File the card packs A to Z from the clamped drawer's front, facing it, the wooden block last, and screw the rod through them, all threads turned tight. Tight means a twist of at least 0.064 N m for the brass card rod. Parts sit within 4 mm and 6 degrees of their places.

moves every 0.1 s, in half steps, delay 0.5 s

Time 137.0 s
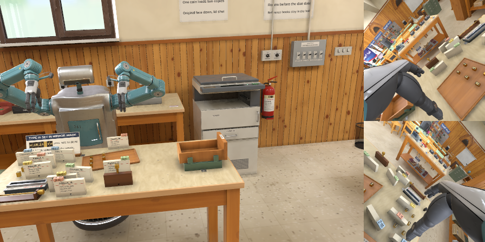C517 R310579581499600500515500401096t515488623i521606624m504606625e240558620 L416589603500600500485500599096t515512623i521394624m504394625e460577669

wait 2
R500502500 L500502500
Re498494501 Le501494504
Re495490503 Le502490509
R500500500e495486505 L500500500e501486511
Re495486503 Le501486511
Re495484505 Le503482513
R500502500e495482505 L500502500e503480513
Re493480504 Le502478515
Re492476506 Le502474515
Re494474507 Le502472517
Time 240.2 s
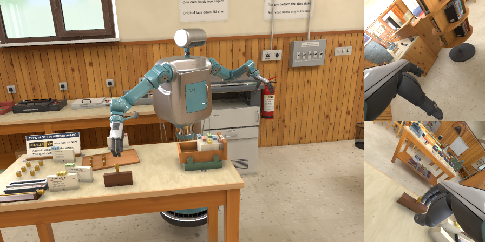C517 R417626533500600500492500400035t515522624i521572625m504572625e404593627 L641605724501600500404500528096t515512623i521394624m504394625e592582796

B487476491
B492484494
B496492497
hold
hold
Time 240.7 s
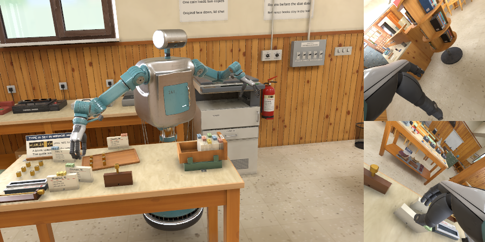C517 R372626532500600500484500401035t515522624i521572625m504572625e365593627 L610605705501600500406501535096t515512623i521394624m504394625e565582780

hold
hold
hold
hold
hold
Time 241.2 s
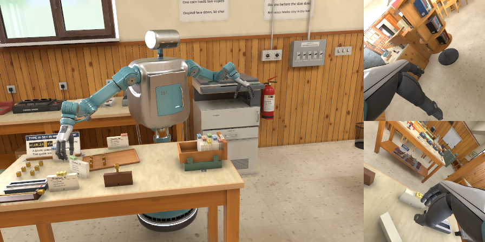C517 R363626533500600500483500402035t515522624i521572625m504572625e359593627 L604605702501600500407501537096t515512623i521394624m504394625e561582778

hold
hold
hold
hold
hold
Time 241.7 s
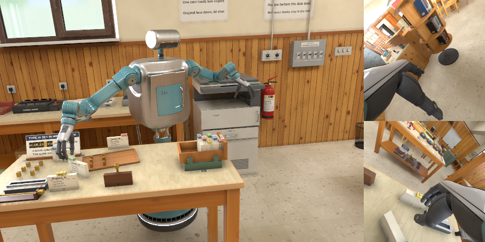C517 R364626533500600500483500402035t515522624i521572625m504572625e359593627 L604605702500600500407500537096t515512623i521394624m504394625e561582778

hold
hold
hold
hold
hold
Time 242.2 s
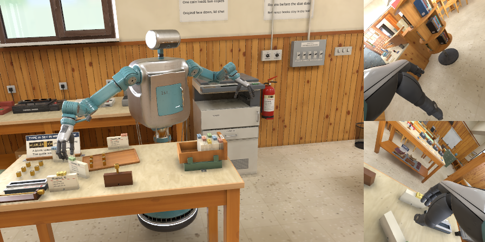C517 R363626533500600500483500402035t515522624i521572625m504572625e359593627 L604605702500600500407500537096t515512623i521394624m504394625e561582778

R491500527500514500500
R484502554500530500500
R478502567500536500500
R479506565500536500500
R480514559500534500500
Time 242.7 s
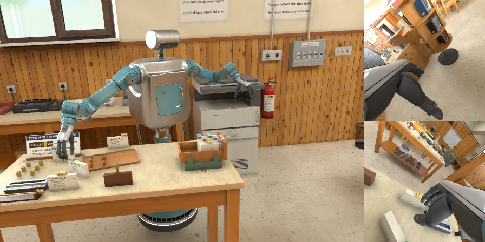C517 R363626533500600500483500402035t515522624i521572625m504572625e359593627 L604605702500600500407500537096t515512623i521394624m504394625e561582778

R485518550500530500500
R492512531502518501500
R497506510502508501500
R500502500
hold
